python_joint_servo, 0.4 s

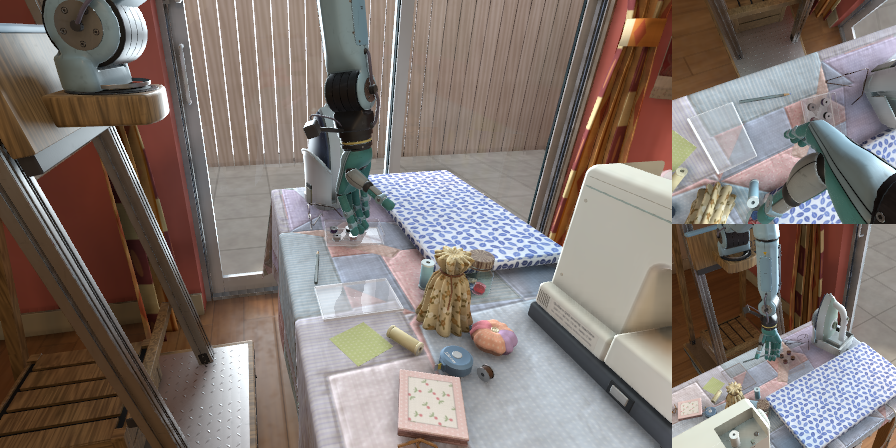R joints 8 46 -5 126 -56 1 -76, 650 -211 115, 40 -59 -70, -32 62 -71, 96, tips 15 -12 123, 21 106 124, 4 106 125, -12 107 122, -28 104 102. Torso joints 740. Camera 437 -850 431, 20 87 -44, 98 -21 1
arm.servo_j([0.137, 0.800, -0.092, 2.199, -0.971, 0.009, -1.326])
arm.gripper.move(0.096)
arm.move_thumb(0.015, -0.012, 0.123)
arm.move_index(0.021, 0.106, 0.124)
arm.move_middle(0.004, 0.106, 0.125)
arm.move_ring(-0.012, 0.107, 0.122)
arm.move_little(-0.028, 0.104, 0.102)
torso.move(0.740)

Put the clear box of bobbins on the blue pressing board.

arm.servo_j([0.245, 0.831, -0.040, 2.309, -1.065, -0.460, -1.053])
arm.move_ring(-0.013, 0.107, 0.122)
